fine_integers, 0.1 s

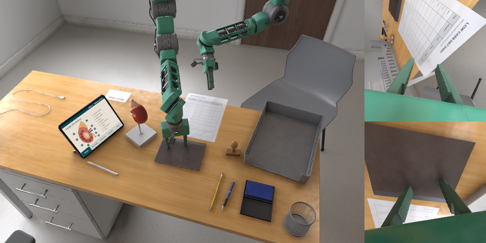R 419 -342 16, 0 0 -100, -20 -98 0, 63. L 164 -72 51, 72 -18 -67, -65 15 -74, 50. Base. Camera 1191 -540 1013, -66 20 -73, 33 94 -5
41871,-34208,1645,-31246,3121,-19,6328,16381,-7245,5131,-15461,19540,-8811,5043,0,0,0

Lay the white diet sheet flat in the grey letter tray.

41655,-34245,1147,-31223,3091,28,6410,15227,-7076,5000,-13408,19784,-9021,5043,4,-5,2
